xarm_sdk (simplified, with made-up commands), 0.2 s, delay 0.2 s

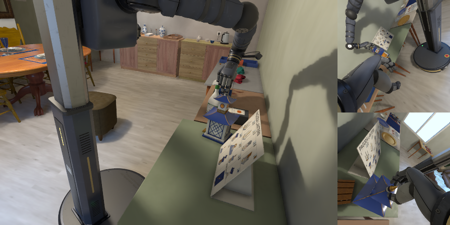R 499 -327 265, 0 0 -100, -99 -16 0, 27, tips 15 26 125, 24 68 125, 6 68 125, -10 40 66, -21 39 59. L 397 295 401, 2 -1 -100, 27 96 -1, 36, tips 15 -21 124, 24 -72 125, 6 -72 125, -10 -40 66, -22 -39 59. Base. Camera -371 -740 607, 66 59 -47, 69 -72 6
right.set_servo_cartesian([498.8, -327.3, 264.7, 179.8, -0.1, -81.0])
right.set_gripper_position(241)
right.move_thumb(14.8, 25.5, 124.8)
right.move_index(23.5, 67.6, 125.4)
right.move_middle(6.3, 67.9, 125.4)
right.move_ring(-9.8, 40.1, 65.9)
right.move_little(-21.2, 39.0, 59.2)
left.set_servo_cartesian([396.7, 294.7, 401.3, -179.7, 1.5, 164.2])
left.set_gripper_position(318)
left.move_thumb(14.6, -21.2, 124.2)
left.move_index(24.1, -71.9, 124.8)
left.move_middle(6.0, -72.4, 124.9)
left.move_ring(-10.0, -39.8, 66.2)
left.move_little(-21.5, -38.9, 59.3)
base.move(0.0, 0.0, 0.0)

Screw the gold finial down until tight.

right.set_servo_cartesian([500.5, -327.3, 265.9, 180.3, -0.2, -81.5])
right.set_gripper_position(100)
right.move_thumb(14.8, 35.5, 124.8)
right.move_index(23.5, 59.6, 125.5)
right.move_middle(6.3, 59.9, 125.5)
right.move_ring(-9.8, 40.2, 65.4)
right.move_little(-21.0, 38.9, 58.4)
left.set_servo_cartesian([396.4, 294.8, 401.4, -179.7, 1.5, 164.2])
left.move_thumb(14.8, -21.2, 124.2)
left.move_index(24.1, -72.0, 124.8)
left.move_middle(6.0, -72.4, 124.8)
left.move_ring(-10.0, -39.8, 66.3)
left.move_little(-21.5, -39.0, 59.4)
